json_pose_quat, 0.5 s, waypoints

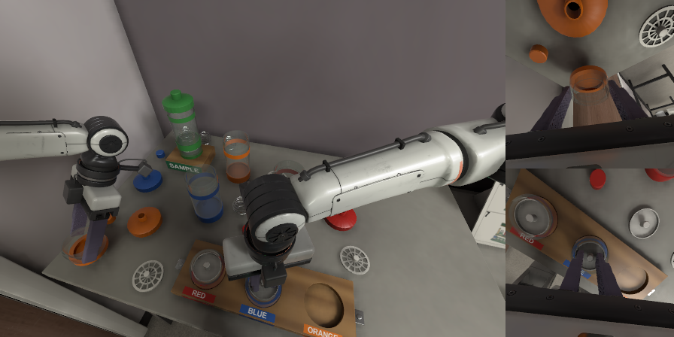R 291 -10 53, 0 0 -100, 26 -97 0, 25. L 345 390 65, -42 38 -82, -67 -75 0, 74. Base. Head 3 45. Camera 151 5 515, 70 4 -71, 5 -100 0
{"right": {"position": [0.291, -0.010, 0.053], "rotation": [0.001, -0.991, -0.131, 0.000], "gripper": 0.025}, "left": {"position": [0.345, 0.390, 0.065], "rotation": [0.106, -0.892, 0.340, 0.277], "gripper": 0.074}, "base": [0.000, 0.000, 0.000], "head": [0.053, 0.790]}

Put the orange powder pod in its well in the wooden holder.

{"right": {"position": [0.292, -0.014, 0.077], "rotation": [0.001, -0.991, -0.131, -0.001]}, "left": {"position": [0.322, 0.252, 0.119], "rotation": [0.061, -0.934, 0.195, 0.295], "gripper": 0.063}}
